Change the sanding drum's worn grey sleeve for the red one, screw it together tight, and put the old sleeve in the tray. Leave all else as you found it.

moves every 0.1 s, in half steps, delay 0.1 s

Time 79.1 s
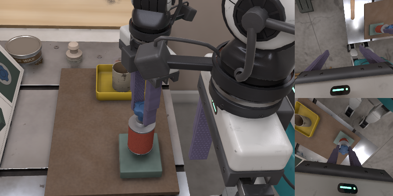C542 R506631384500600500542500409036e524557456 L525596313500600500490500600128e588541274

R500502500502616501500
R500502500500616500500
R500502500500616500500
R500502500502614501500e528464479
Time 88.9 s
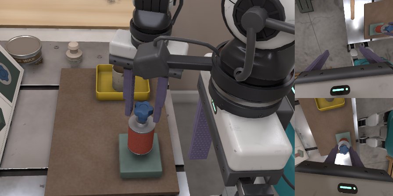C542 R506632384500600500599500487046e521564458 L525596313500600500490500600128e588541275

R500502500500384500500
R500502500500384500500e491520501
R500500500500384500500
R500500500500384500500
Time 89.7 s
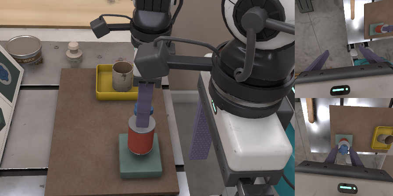C542 R506632384500600500491500600046e516575458 L525596313500600500490500600128e588541274

R500500500501426498460
R500502500500460500460
R500500500500488500460
R500498500500498500500
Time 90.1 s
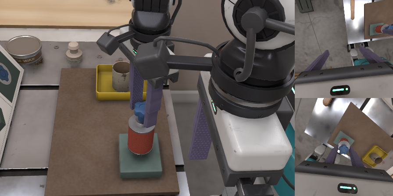C542 R506632384500600500448500585046e515578457 L525596313500600500490500600128e588541275

R501500498500500500460
R500500500
R500500500500506500500
R500500500500530500500
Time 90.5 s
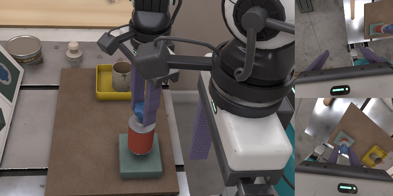C542 R506632384500600500448500585036e515578457 L525596313500600500490500600128e588541275

R500500500500560500500
R500500500500588500500
R500500500500606500500e507476503
R500500500500614500500
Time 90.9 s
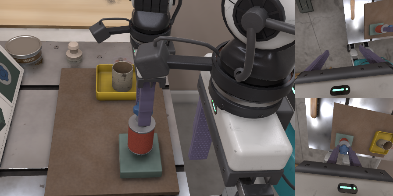C542 R506632384500600500488500599036e516576457 L525596313500600500490500600128e588541275

R500500500500616500500
R500500500500616500500
R500500500500616500500e511474500
R500500500500616500500
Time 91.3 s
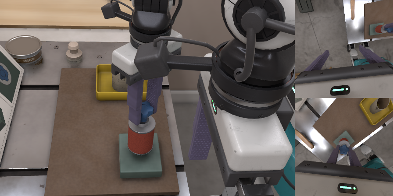C542 R506632384500600500577500564036e517571458 L525597313500600500490500600128e588541274

R500500500500616500500
R500500500500616500500
R500500500500616500500e514470497
R500500500500616500500
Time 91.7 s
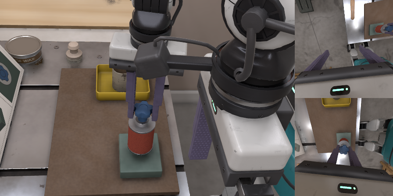C542 R506632384500600500598500480036e520566458 L525596313500600500490500600128e588541274

R500500500500616500500
R500500500500616500500
R500500500500616500500e518468492
R500500500500616500500
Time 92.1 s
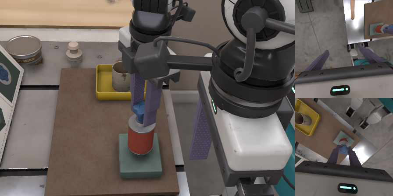C542 R506632384500600500546500411036e523559457 L525596313500600500490500600128e588541275

R500500500500616500500
R500500500500616500500
R500500500500616500500e525466486
R500500500500616500500
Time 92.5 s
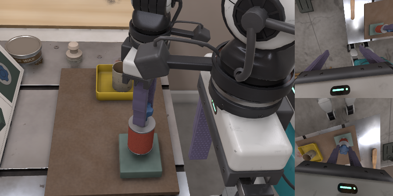C542 R506632384500600500459500409036e527552455 L525596313500600500490500600128e588541275

R500500500500614500500
R500500500500598500500
R500500500500574500500
R500500500500540500500
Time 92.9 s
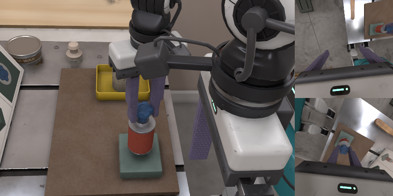C542 R506632384500600500406500466036e533546451 L525596313500600500490500600128e588541275

hold
hold
R500500500500500500515
R500500500500500500510
hold
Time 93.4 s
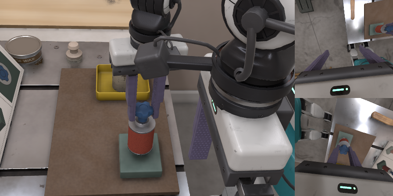C542 R506632384500600500403500476036e534544450 L525596313500600500490500600128e588541275

hold
hold
hold
R499500502500496500500
R499500502500470500500
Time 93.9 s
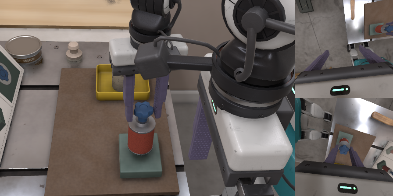C542 R506632384500600500403500476046e534544450 L525596313500600500490500600128e588541275

R500500500500440500500
R500500500500412500500
R500500500500394500500
R500500500500386500500e478528513
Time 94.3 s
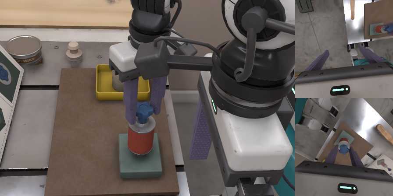C542 R506632384500600500422500438046e531548453 L525596313500600500490500600128e588541275

R498500499500384500500
R500500500500384500500
R500500500500384500500
R500500500500384500500
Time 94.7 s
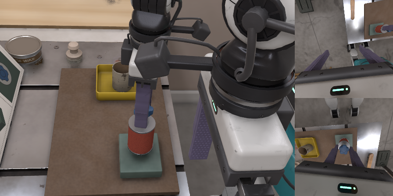C542 R506632384500600500499500400046e526555455 L525596313500600500490500600128e588541275

R500502500500384500500e486524507
R500502500500384500500
R500500500500384500500
R500500500500384500500
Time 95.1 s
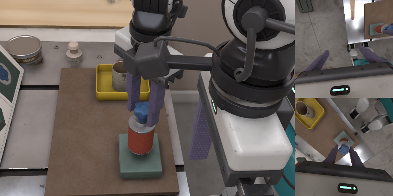C542 R506632384500600500578500437046e522561457 L525596313500600500490500600128e588541274

R500500500500384500500
R500500500500384500500e489522500
R500500500500386500500
R501500498501386498500
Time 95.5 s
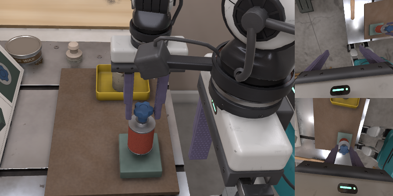C542 R506632384500600500598501521046e519567458 L525596313500600500490500600128e588541274

R500502500502384501500
R500500500502384501500e494518500
R500500500500384500500
R501500498501384498500
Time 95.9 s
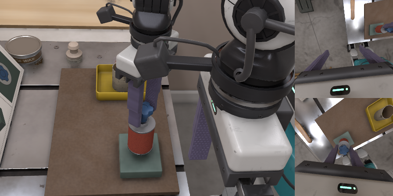C542 R506632384499600500545500589046e517573458 L525597313500600500490500600128e588541274

R500500500502388501500
R500500500502404501500e496510498
R500500500500426500460
R500502500500458500460
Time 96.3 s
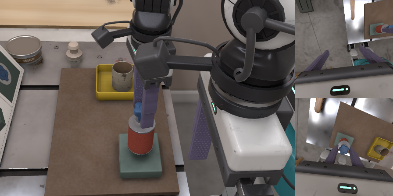C542 R506632384500600500464500593046e515577457 L525596313500600500490500600128e588541274

R500502500500486500460
hold
R500498500500502500490
R500498500500502500490
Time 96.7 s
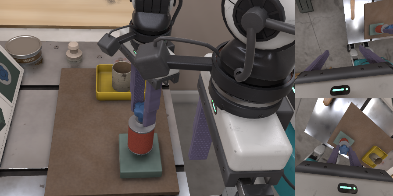C542 R506632384500600500447500585036e515578457 L525596313500600500490500600128e588541274

R500498500500506500490
R500498500500530500500
R500498500500560500500
R500500500500588500500
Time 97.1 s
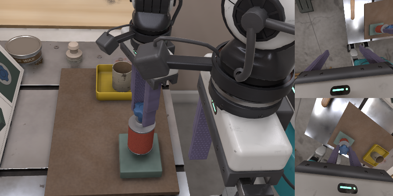C542 R506632384500600500456500590036e515577457 L525596313500600500490500600128e588541274

R500500500500606500500e508476501
R500500500500614500500
R500500500500616500500
R500500500500616500500
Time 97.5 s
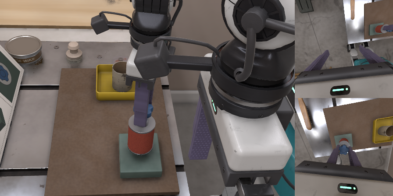C542 R506632384500600500531500595036e517573457 L525596313500600500490500600128e588541274

R500500500500616500500
R500500500500616500500e511472500
R500500500500616500500
R500500500500616500500
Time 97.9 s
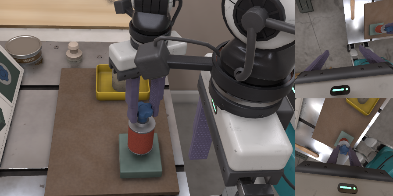C542 R506632384500600500594500535036e518568457 L525596313500600500490500600128e588541275

R500500500500616500500
R500500500499616502500e516470498
R500500500499616502500
R500500500499616502500
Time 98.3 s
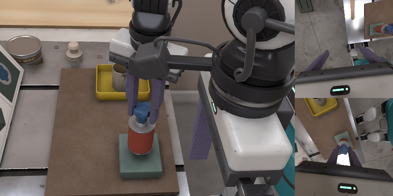C542 R506632384500600500586500449036e521563457 L525597313500600500490500600128e588541274

R500500500499616502500
R500500500499616502500e518468492
R500500500499616502500
R500500500500616500500
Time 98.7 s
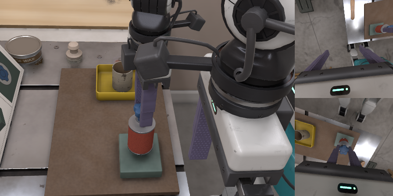C542 R506632384500600500513500401036e525556456 L525596313500600500490500600128e588541275

R499500502500616500500e525464486
R499500502500616500500
R499500502500614500500
R499500502500598500500
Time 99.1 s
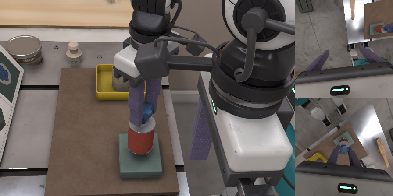C542 R506632384500600500431500428036e530549453 L525596313500600500490500600128e588541275

R499500502502574501500
R499500502502540501500
hold
R499500502500502500500
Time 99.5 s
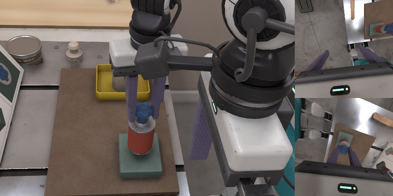C542 R506632384500600500403500476036e533545451 L525596313500600500490500600128e588541275

hold
R499500502502500501515
R499500502500500500510
hold
hold
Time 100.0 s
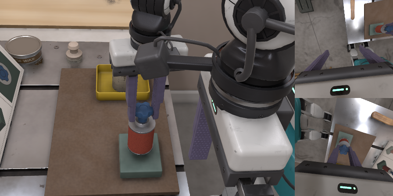C542 R506632384500600500403500477036e533545451 L525596313500600500490500600128e588541275

hold
hold
R501498498500494500500
R501500498500470500500
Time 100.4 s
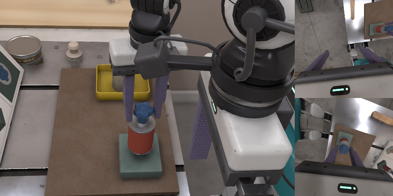C542 R506632384500600500403500477046e533545451 L525596313500600500490500600128e588541275

R500500500500440500500
R500500500500412500500
R500500500500394500500
R500500500500386500500
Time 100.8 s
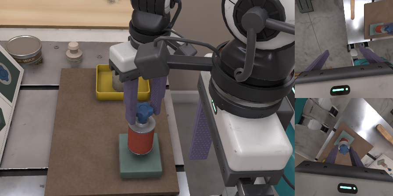C542 R506632384500600500421500438046e530548453 L525596313500600500490500600128e588541275

R500500500500384500500e480528511
R500502500500384500500
R500500500500384500500
R500500500500384500500
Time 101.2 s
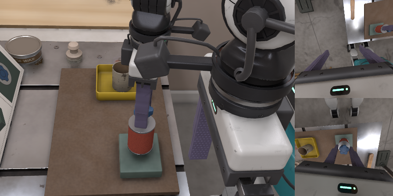C542 R506632384500600500499500400046e525555456 L525596313500600500490500600128e588541274

R500500500500384500500
R501502498500384500500e488524504
R501502498500384500500
R500500500500384500500
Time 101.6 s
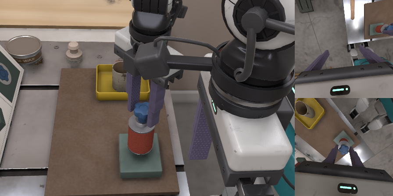C542 R506632384500600500577500437046e521562457 L525596313500600500490500600128e588541274

R500500500500384500500
R500500500500384500500
R500500500502384501500e491520501
R500500500502384501500
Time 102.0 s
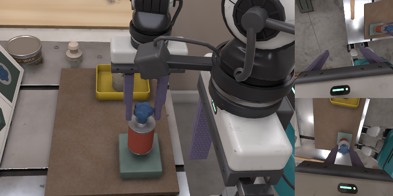C542 R506632384500600500598500521046e518569458 L525596313500600500490500600128e588541275

R500500500501384498500
R500500500501384498500
R500500500500384500500e494516500
R500502500500384500500
